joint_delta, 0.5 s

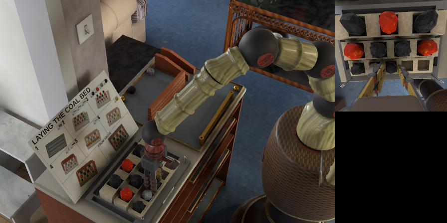R joints -30 28 30 81 0 41 45, 571 314 58, 0 0 -100, -25 -97 0, 39. Torso joints 219. Base. Camera 297 1135 1369, 18 -65 -73, -96 -28 1

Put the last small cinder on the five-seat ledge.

R521450485524500541473500 B500500500
